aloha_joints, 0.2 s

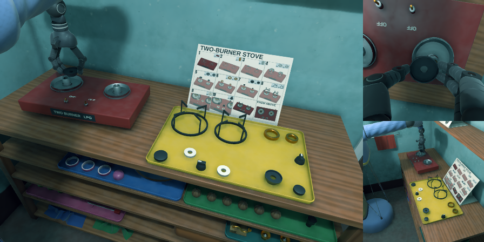R joints 98 -7 -114 67 -70 17 64, 820 231 152, -1 -1 -100, -20 98 0, 63, tips 0 -43 176, 15 42 178, -15 43 178. Torso joints 756. Base. Camera 14 -562 677, 75 24 -61, 33 -94 5
[1.706, -0.128, -1.986, 1.176, -1.226, 0.293, 1.123, 0.41, 0.000, -0.043, 0.176, 0.015, 0.042, 0.178, -0.015, 0.043, 0.178, 0.756, 0.000, 0.000, 0.000]

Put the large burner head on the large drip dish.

[1.705, -0.178, -2.006, 1.108, -1.212, 0.324, 1.050, 0.32, 0.000, -0.032, 0.174, 0.015, 0.034, 0.177, -0.015, 0.034, 0.177, 0.756, 0.000, 0.000, 0.001]
